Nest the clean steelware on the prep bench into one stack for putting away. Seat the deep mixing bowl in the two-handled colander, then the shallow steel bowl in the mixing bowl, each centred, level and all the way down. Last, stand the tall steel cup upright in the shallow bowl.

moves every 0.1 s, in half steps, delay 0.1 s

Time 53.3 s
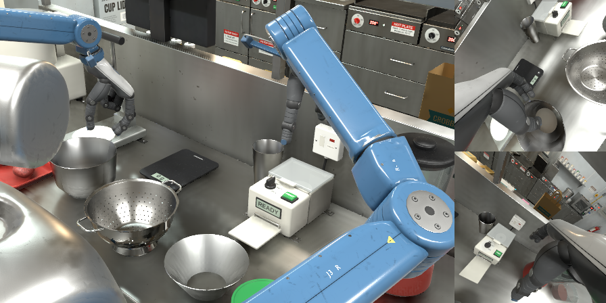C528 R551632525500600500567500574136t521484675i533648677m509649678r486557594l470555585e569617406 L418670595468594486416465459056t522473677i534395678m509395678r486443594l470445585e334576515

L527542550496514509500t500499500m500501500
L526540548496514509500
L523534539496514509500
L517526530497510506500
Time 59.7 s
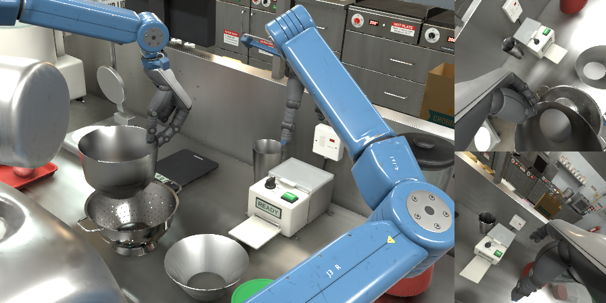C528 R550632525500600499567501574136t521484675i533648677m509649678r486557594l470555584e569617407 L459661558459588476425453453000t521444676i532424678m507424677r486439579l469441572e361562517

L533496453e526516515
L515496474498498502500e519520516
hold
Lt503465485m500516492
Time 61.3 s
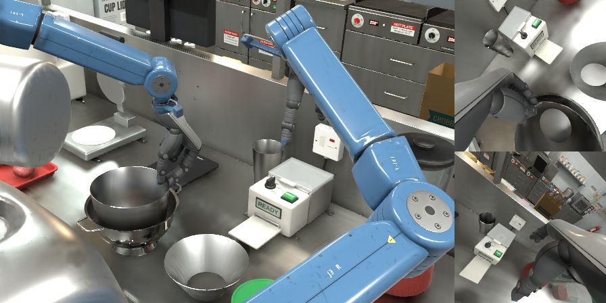C528 R551632525500600499567500574136t521484675i533648677m509649678r486557594l470555584e569617407 L464685549460588475427453451000t520444677i532424678m507424677r486439579l469441572e367571523

L501514496
L501512496
L500506498
L498500498
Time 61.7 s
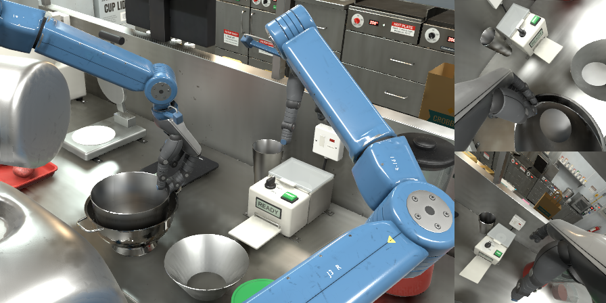C528 R551632525500600500567500574136t521484675i533648677m509649678r486557594l470555584e569617407 L464689549460588476426453451000t520444677i532424678m507424677r486439579l469441572e368572524

hold
hold
hold
hold
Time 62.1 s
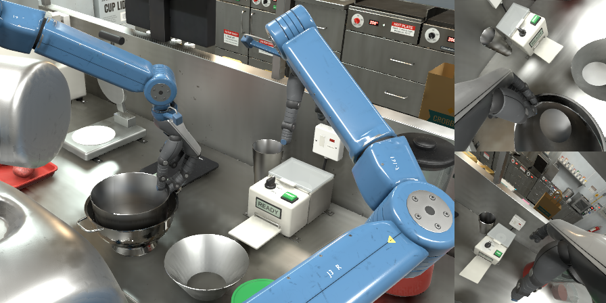C528 R550632525500600499567501574136t521484675i533648677m509649678r486557594l470555584e569617407 L464689549461589476426454451000t520444677i532424678m507424677r486439579l469441572e368572524

L501496496
hold
hold
hold
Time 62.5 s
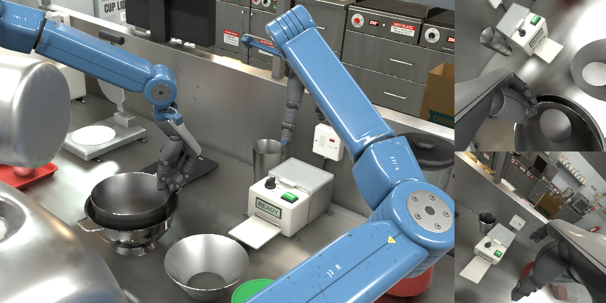C528 R551632525500600499567501574136t521484675i533648677m509649678r486557594l470555584e569617407 L464690549460589476426454451000t520444677i532424678m507424677r486439579l469441572e368572524

L499496496500500500500t501482494i499509497m500509496
Lt499500500i500501500m500501500
L499494496t500501500i500499500m500499500
R499500496t500502501i501498501m500498500 L499494496t500499500i499500500m500501500
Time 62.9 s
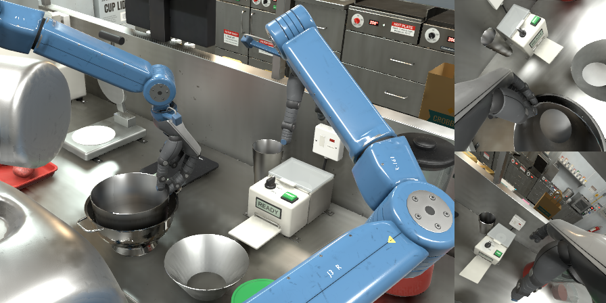C528 R550632525500600500567500574136t521484675i533648677m509649678r486557594l470555584e569617407 L464689549461589476426454451001t520446677i532423678m508423678r486439579l469441572e367573524

R494514491497504506500t500505502i501494501m500495500 L499494496t500498499m500501499
R488532486494508511500t500508501i500491500m500492500
R483548483491512515500t500509501i500491500m500490500 L500494498t501501499i500497499m500497499
R479554480489512514500t500509500i500491500m500490500 L500490498t501500499i500498499m500499499r500500501l500500501
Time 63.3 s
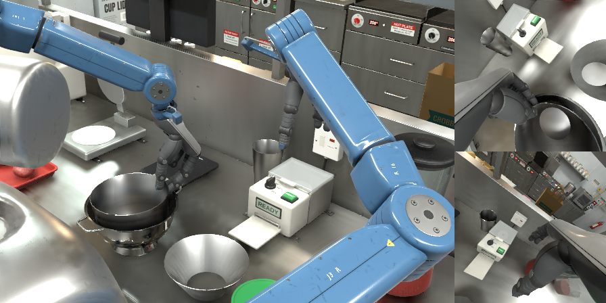C528 R549637524495600497570506572127t522492677i534639678m509642678r486557594l470555584e569619407 L464689549461589476426454451003t520447677i532422678m508422677r486439579l469441572e368572524

R477554479489512516500t500510500i500491500m500490500 L503474496t501503499i500495499m499495500
R480556478489514516500t500510500i500490500m500490500e494530509 L500456498t500503500i501497501m500497501r500501502l500501502
R480556478489514516500t500510500i500490500m500489500e502512500 L493438503502498500500t500506501i501494501m501494501r500502506l502504504
R480556476488512518500t500511500i500490500m500489500e502506498 L480430508502494498500t500508501i501492501m501492501l501502504
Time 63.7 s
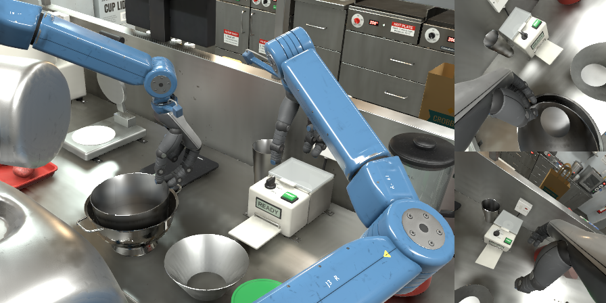C528 R543650519482598490575520563098t522506677i534625678m509627678r486557594l470555584e569626407 L464682550461589476426454450013t521450676i533416678m508417678r486441583l469442575e366570522

R480554478488512518500t500510500i500490500m500489500e503508496 L452438517505486495500t501510500i501490500m501490500r500504506l501503505
R480556478488514518500t500510500i500490500m500490500e503508496 L422454526507478493500t501510500i501489500m501489500r500503505l500501507
R477556479489514516500t500510500i500489500m500490500e500514500 L400470532509474494500t500511500i500489500m501489500r500502504
R479554480489514516500t500510500i500490500m500490500e498526502 L396476533509472494500t500511500i500489500m500489500r500500503
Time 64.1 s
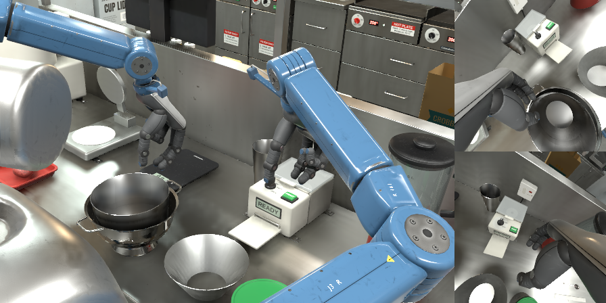C528 R539661516470594485577533554075t522518677i534613678m509614678r486557594l470555584e570627406 L454673554468591475431459441035t521461677i534404678m509405678r486445590l469445582e353569519

R480558478489512516500t500509500i500495500m500495500e498532502 L394482531509472494500t500511500i500490500m500490500r500499502l501500502
R482558476489512516500t500502500i500497500m500495500e503514494 L394484533511472494500t500511500i500490500m500490500r500499502
R482556476489512516500t500503500e500516498 L394486531511474494500t500511500i500490500m500490500r500499502
R482552478489514516500t500502499i500497499e498524500 L397488529511474496500t500511500i500489500m500489500
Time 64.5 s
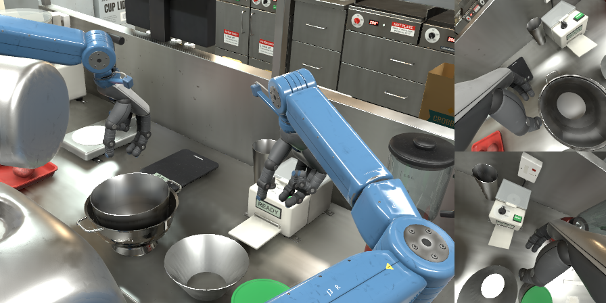C528 R533674511457588481577547543057t522526677i534605678m509605678r486557594l470555584e571632404 L431669562480595477443470424067t521477677i533389678m509389678r486444593l470445585e323578510

R483548481491512515500t499500500i500499500e495536503 L410492526509476496500t500511500i500489500m500489500
R487540483491510513500t500501500 L423496522507480497500t500511500i500489500m500489500
R488534486492508511500i500501500 L429496521506484499500t500511500i500490500m500490500
R490530486494506509500t500501500 L442498515504486501500t500511500i500490500m500490500
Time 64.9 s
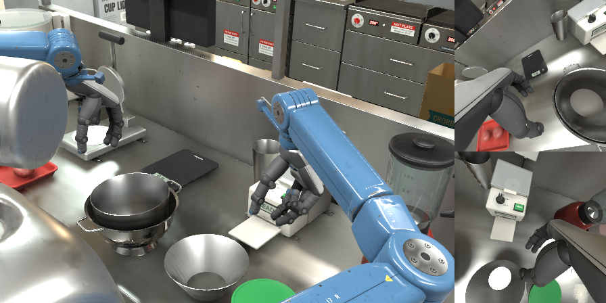C528 R529682508448583480576556535055t521528677i534604678m509604678r486557594l470555584e572637403 L417668567488597480453476415092t521490677i534376678m509376678r486443593l470445585e309590505

R492522488497504507500 L458498508504490503500t500510500i500490500m500490500
R496514491497504506500 L467498504504492503500i500494500m500494500e488538500
R496516491497504504500 L469496504504494503500e485554501
R494516491497502504500 L469498504502494500500e488540498
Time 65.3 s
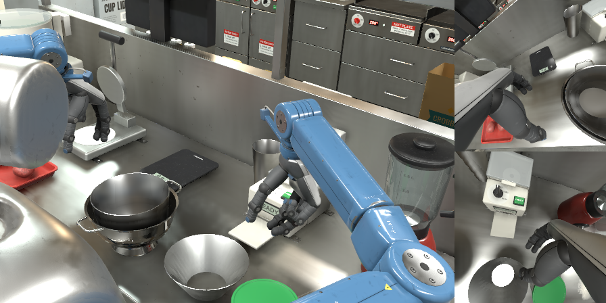C528 R528687507443580480574561530055t521528677i534604678m509604678r486557594l470555584e571642402 L409668570491598482459480411115t521502677i534365678m509366678r486443593l470445585e301608503

R493514493497502504500 L469500504502494500500e490502490
R494512491497504506500 L467498502502494500500e491472484
R494518489497506507500 L465496501502492500500e488462479
R490528486494506509500 L462496505504490499500
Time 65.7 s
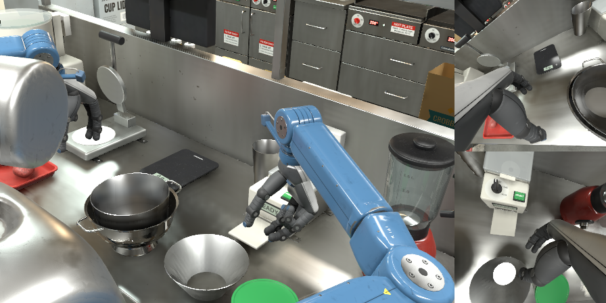C528 R526690506440577479573563527055t521528677i534604678m509604678r486557594l470555584e571644402 L404669572492598482462481409115t521502677i534365678m509366678r486443593l470445585e298606500

R490526488495506507500 L469498504504492499500
R493514493 L481498503
hold
hold
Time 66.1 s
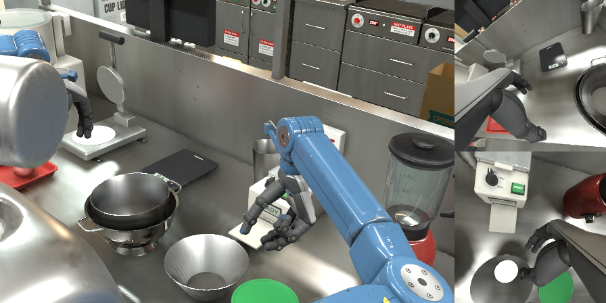C528 R524694504436574479571567523055t521528677i534604678m509604678r486557594l470555584e571648401 L399669573494598484466483408115t521502677i534365678m509366678r486443593l470445585e296598495

hold
hold
hold
R501494494
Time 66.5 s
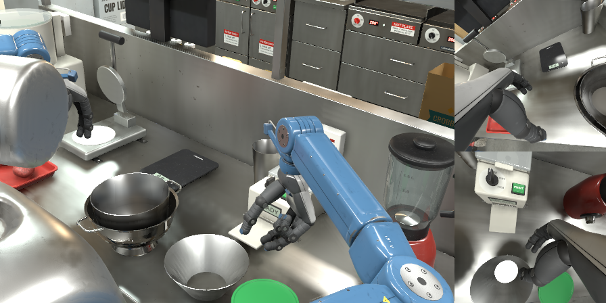C528 R524694504436574479571567523055t521528677i534604678m509604678r486557594l470555584e571648401 L399669573494598484466483407115t521502677i534365678m509366678r486443593l470445585e296598495

R500494492
hold
hold
R500498498
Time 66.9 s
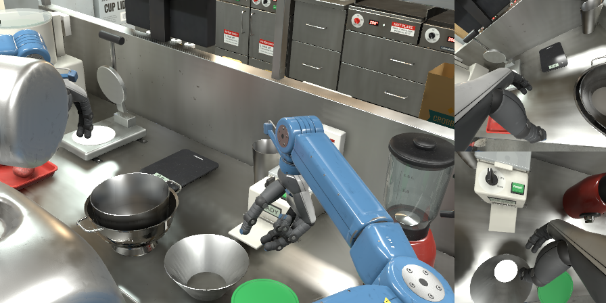C528 R524694504437575479571567523055t521528677i534604678m509604678r486557594l470555584e571648400 L399669573494598484466483407115t521502677i534365678m509366678r486443593l470445585e296598495

Rt500501500m500499500
R494506497t500504500i500497500m500496500
R487520493t500508500i500493500m500493500
R479534492t500510500i500490500m500490500
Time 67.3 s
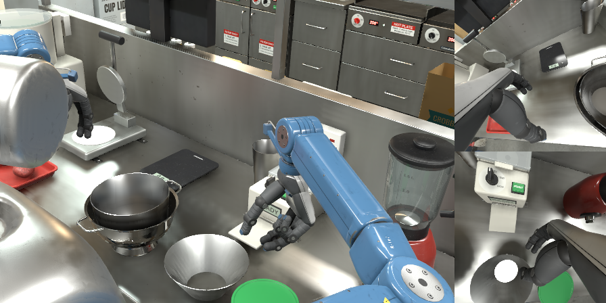C528 R523696503437574479571567523047t522532677i534601678m509600678r486557594l470555584e571649400 L399669573494598484466483407115t521502677i534365678m509366678r486443593l470445585e296598495

R475542491t500511500i500490500m500490500
R475542491t500509500i500491500m500495500
R479536492500500502500t500503500i500496500m500495500
R485526493t500499500i500501500m500499500
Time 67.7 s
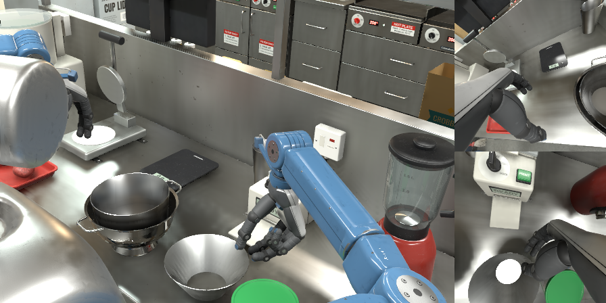C528 R519703502436574479571567523026t522543677i534590678m509591678r486557594l470555584e570653400 L399669573494598484466483407115t521502677i534365678m509366678r486443593l470445585e296598495

R487520493t500507498i499497499m500495498r500501498l500500499
R491514494t500502500i500498500m500498500r500501500l500500501
R497504495t500504499m500498500l501500500
Rt500497501i501502501m500502501r500500501l500500501
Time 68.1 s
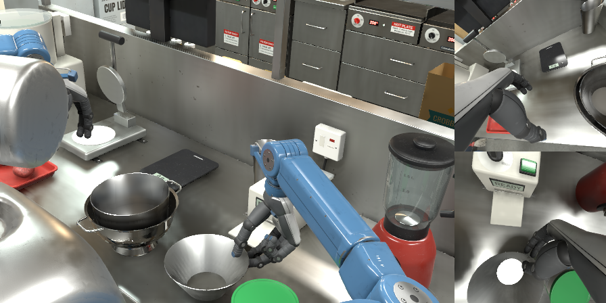C528 R517708502436574479570567523020t522546676i533588678m509587677r486557593l470555585e569656400 L399669573494598484466483407115t521502677i534365678m509366678r486443593l470445585e296598495

Rt499500500i500501500m501500500
Rt500498501i500499500
Rt500502500i500495500m500496500
Rt500504500m500495500
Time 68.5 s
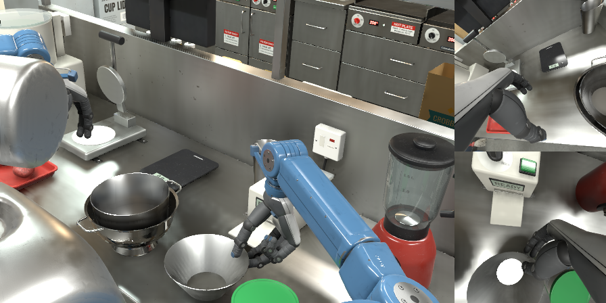C528 R517708502436574479570567523022t521545677i534588678m509587678r486557594l469556585e569656400 L399669573494598484466483407115t521502677i534365678m509366678r486443593l470445585e296598495

Rt500505500i500495500m500495500
Rt500504500i500495500m500495500
Rt500504500i500495500m500495500
Rt500504500i500494500m500495500
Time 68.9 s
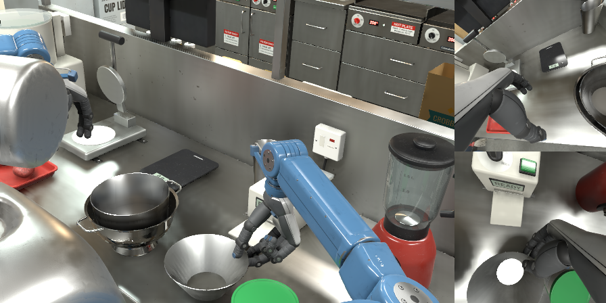C528 R517708502436574479570567523009t522550676i534581678m509581678r486557594l469556585e569656400 L399669573494598484466483407115t521502677i534365678m509366678r486443593l470445585e296598495

Rt500504500i500494500m500495500
Rt500504500i500494500m500495500
Rt500504500i500499499
Rt500508497i498495498m499496498r500500499l501500499
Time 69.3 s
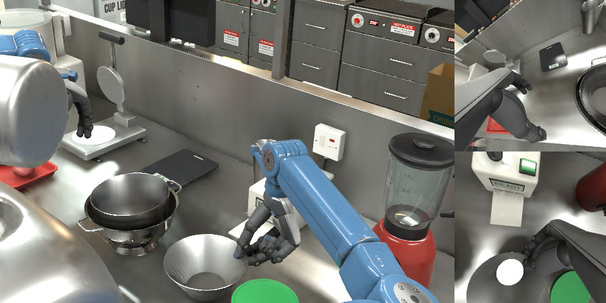C528 R517708502436574479570567523000t522554677i534576679m509575678r486557594l469556585e569656400 L399669573494598484466483408115t521502677i534365678m509366678r486443593l470445585e296598495

Rt502522491i497489495m499491494r500500496l501500496
Rt504534485i496482493m498485491
Rt504534484i496482492m498484491r500500496l501501496
Rt504534485r500500496l501501496
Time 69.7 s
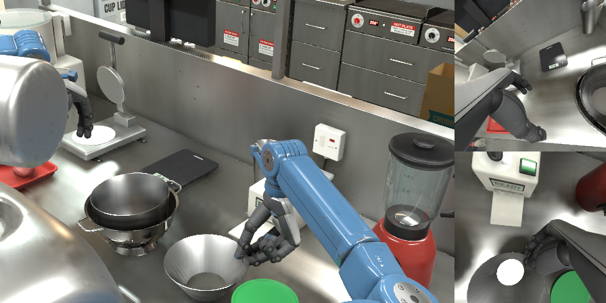C528 R517708502436574479570567523000t521557676i535574678m507574677r486557589l470556581e569656400 L399669573494598484466483407115t521502677i534365678m509366678r486443593l470445585e296598495

Rr500500496
Rr500501496l500501497
Rr500501496l500501497
R500482498500500502500e499488508
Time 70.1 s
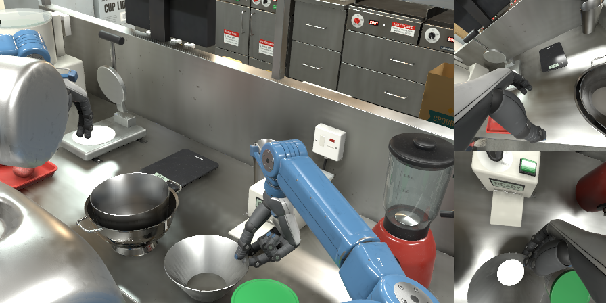C528 R517708502436574479571567523000t521556676i535574678m506573677r486558584l470558576e569656400 L399669573494598484466483407115t521502677i534365678m509366678r486443593l470445585e296598495

R500464498499500506500r500501496l500501497e500480510
R503442496498502510500
R503428496496504509500
R503408496497508507500t505535484r499502499l500501498e506444511
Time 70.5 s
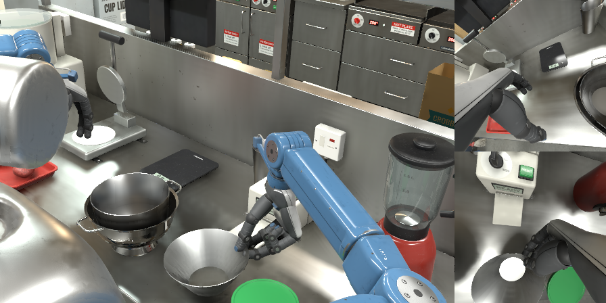C528 R517700502433571479568570522000t521556676i535574677m506574677r486558581l469559573e570653400 L399669573494598484466483408115t521502677i534365678m509366678r486443593l470445585e296599495

R501392496499510504500e510420512
R501382494500514502500e513402507
R501380494498514502500i494483493r500502499e509402504
R501380494498514502500e502404509
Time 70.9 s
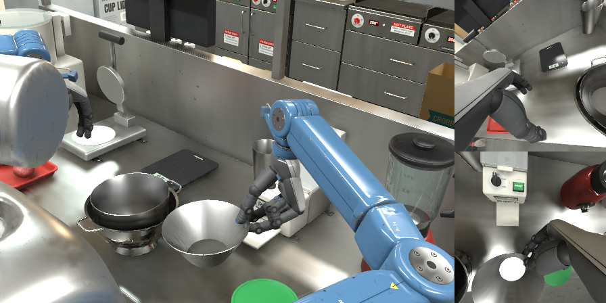C528 R517676502431570486569571514000t521556676i534574678m506574677r486560580l469559572e574634400 L399669573494598484466483407115t521502677i534365678m509366678r486443593l470445585e296598495

R503382494498514500500e500406502
R501378494500514500500e495398503
R501380492500514500500e492394500
R501380494500514502500e487408502
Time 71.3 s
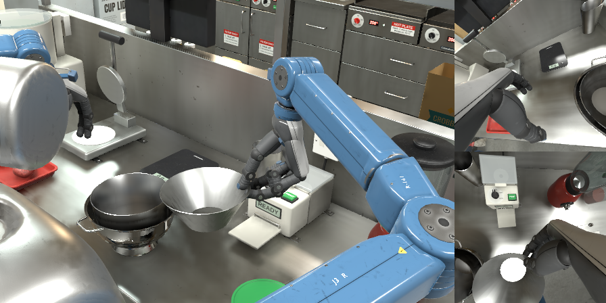C528 R517656502430571492571570508000t520556676i532574678m506573677r486561579l469559572e574619399 L399669573494598484466482408115t521502677i534365678m509366678r486443593l470445585e296599495

R501382494500514502500e482402501
R501382494500516502500e477406502
R499378494500516500500t504535484i497481492m502485492e473408501
R495382495500514500500e467408502
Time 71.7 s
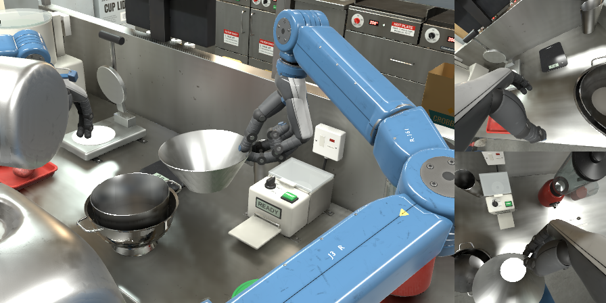C528 R517632502430571500571570499000t520556676i533574678m506573677r486561579l469559572e572598397 L399669573494598484466482408115t521502677i534365678m509366678r486443593l470445585e296599495

R488384500500514500500e462416507
R463404511500514500500e454436526
R432430524500512500500i493484493m498485493e445456544
R408464535500510502500e436454549
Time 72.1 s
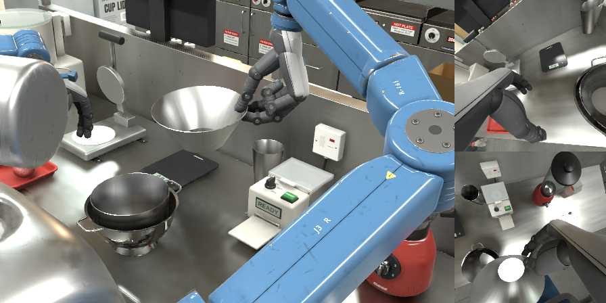C528 R510610505432573508572569491000t521556676i535573678m509574677r486561579l469559572e563579400 L399668573494598484466483407115t521502677i534365678m509366678r486443593l470445585e296599495

R398484542500508502500e431456550
R396494543500506502500e433470554
R396498541502506500500e433486561
R399504540502508500500e433496561
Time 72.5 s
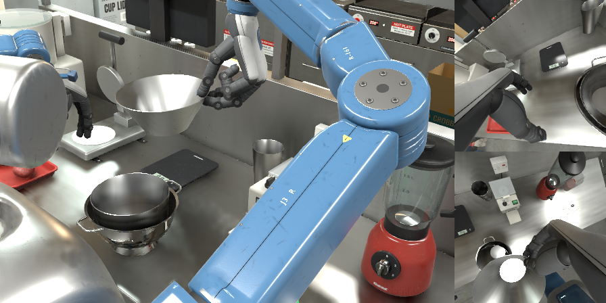C528 R491608513432573510572569487000t519556676i532573678m509574678r486561579l469559572e552572407 L399669573494598484466482408115t521502677i534365678m509366678r486443593l470445585e296599495

R401512538502510502500e434502559
R414536533502512502500
R432566526504514501500
R457594512502516500500
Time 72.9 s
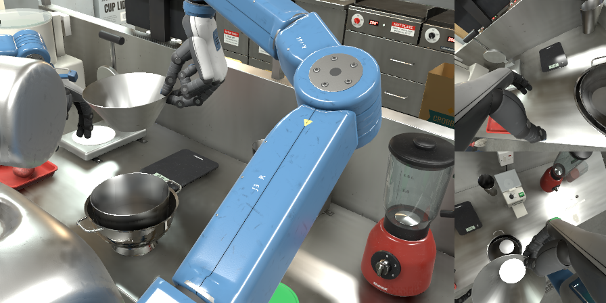C528 R471615523434574516571568481000t519556676i532573678m509574678r486561579l469559572e539572419 L399669573494598484466483408115t521502677i534365678m509366678r486443593l470445585e296599496

R477608504502516502500e510544520
R488610500502518502500e515544515
R490610498502518500500e513546515
R486608497500516500500t506535484m498485491e506548520
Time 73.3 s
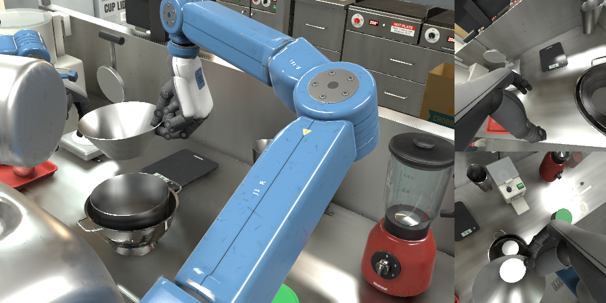C528 R467635525436574523569568474000t519556676i532573678m509574678r486561579l469559572e541577421 L399669573494598484466483407115t521502677i534365678m509366678r486443593l470445585e296599496

R486604497500514500500e502546521
R490584498500512500500e501538516
R494560497500510500500e499530514
R498530498e498520510
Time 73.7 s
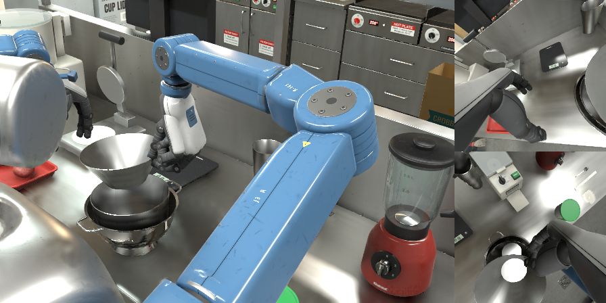C528 R464656526440574530566567467000t519556676i532573678m507574677r486561579l469559572e542586424 L399669573494598484466483407115t521502677i534365678m509366678r486443593l470445585e296599495

R501510496
hold
hold
R504514503
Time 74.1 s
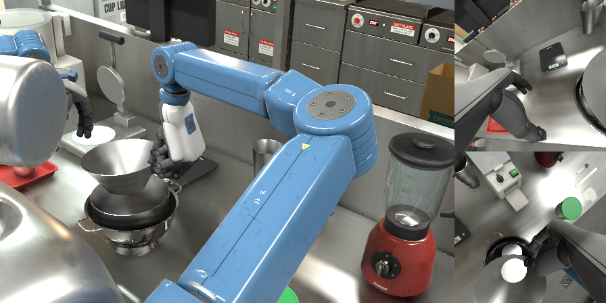C528 R464658526440574530566567466000t519556676i532573678m507574677r486561579l469559572e542587425 L399669573494598484466483408115t521502677i534365678m509366678r486443593l470445585e296599495

R506536509500500498500e494540521
R508560514501502496500e496576532
R506568513501502496500e500594531
R503566507e499580524
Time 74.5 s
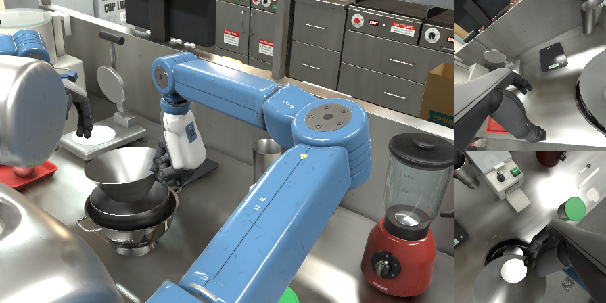C528 R465667528442576530568565466000t519556676i532573678m507574677r486561579l469559572e542593427 L399669573494598484466483407115t521502677i534365678m509366678r486443593l470445585e296599495

R500550500
R501532494502500500500
R500522492
R501516496
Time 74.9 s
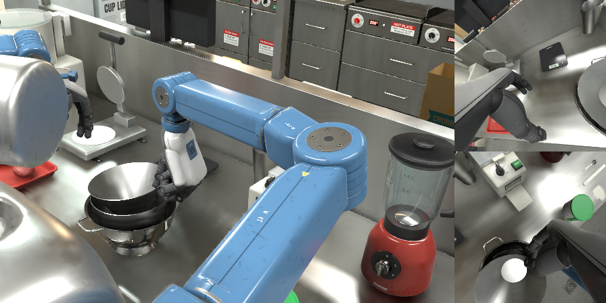C528 R466677529443577529568564466000t519556676i532573678m507574677r486561579l469559572e543604430 L399669573494598484466483408115t521502677i534365678m509366678r486443593l470445585e296599495

R500516498e496530509
R500508498e496530509
hold
hold
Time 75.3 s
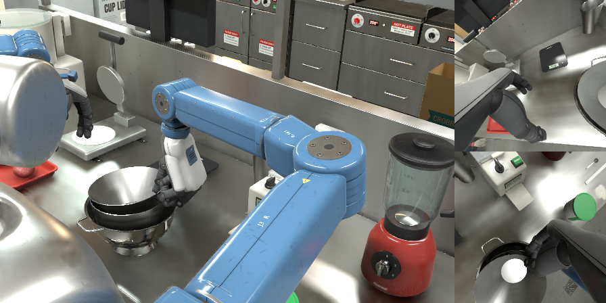C528 R465681529443577529569564466000t519556676i532573678m507574677r486561579l469559572e543608430 L399669573494598484466483408115t521502677i534365678m509366678r486443593l470445585e296599495

hold
Rt506527489i498487494m501489495 L499500504507500497500
R501494496t502509497i500496498m500496498 L499506514516500493500
R500492498500500500500t499500500i500501500m499500500 L497514526526500491500
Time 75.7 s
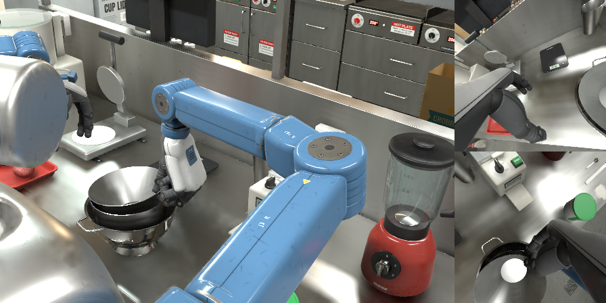C528 R465680529443577530569564466000t519556676i532573678m508575677r486561579l469559572e543609430 L399669574495599486466485407115t521502677i534365678m509366678r486443593l470445585e296598495

R501490496t499500500i499500500m499500500 L498520534535498488500
R499492496t500501500i499500500 L503524539539498485500
R501494496 L514524541539498485500
R498494498t501499499i500502500m500502499 L545522541535498486500
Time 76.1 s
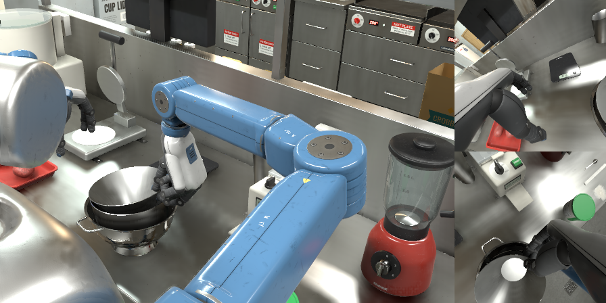C528 R466679529443577529569564466001t519553677i531575678m507576677r486561579l469559572e543608430 L400674583503600509467510406115t521502677i534365678m509366678r486443593l470445585e293594491

R500492498t501500499i500501500m500501499 L576520539531496488500
R505484495t500496499i500504499m500504499r500500501l500500501 L588514529520494492500
R512476492t501493500i501513500m500509500r500499502l500499502 L580504517509494496500
R514470488t501490501i501516500m501514500r500497508l501497507 L574496508502494498500
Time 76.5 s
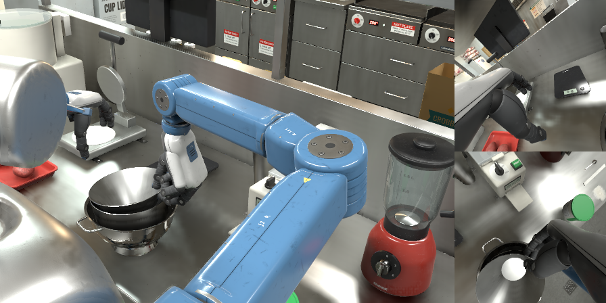C528 R466677529443577529569564466008t519551676i532580678m507581677r486561580l468559572e544608430 L415677592510596525471527408115t521502677i534365678m509366678r486443593l470445585e296611499

R519466485t502492501i501513499m502514500r500498505l501497509 L573494504500494498500
R526464483i501503500m502505501r500498509l501498507 L575496502496494499500e579642558
R532462484m501499501r500498507l500501504 L579494503496494501500e591626556
R543464480t500496500i501501500m500500501r500499506l501500502 L589492503494494501500e609612557
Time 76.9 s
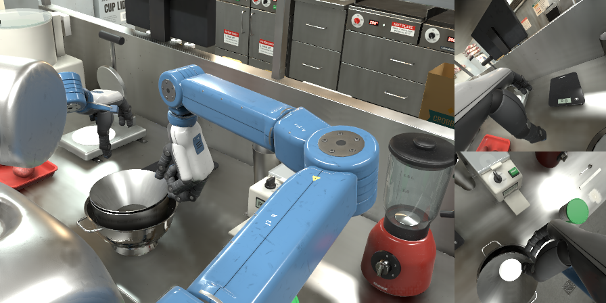C528 R470671526443577530569564466030t521542677i533594678m509594678r486558589l469556581e547605427 L429677593510597524475526407115t521502677i534365678m509366678r486443593l470445585e307638510

R560466473t500492500i500505500m500505500l501500502 L598492500494494501500e629596559
R578470464t500490500i500509500m500509500 L607490502492492500500
R589474460t500492500m500507500l500499501e550492451 L616490502491492502500
R595478459i500504500m500504500l500499501 L622488503491492502500
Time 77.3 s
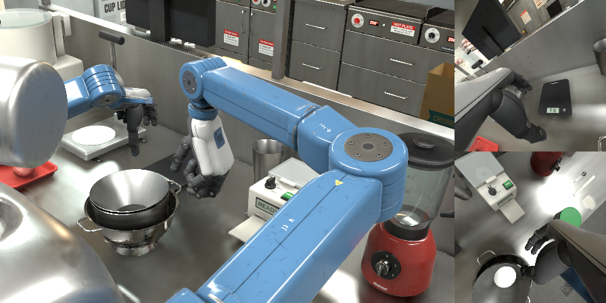C528 R483665521443577530569564466045t521533677i533600678m509600678r486557593l470556584e555602420 L449675594509598519480520404115t521502677i534365678m509366678r486443593l470445585e331657521

R598480458 L622488503494492501500
R593482459 L620490502494492501500
R587482462 L619492504494492501500
R573484467e533500457 L619492506494492501500e643496517
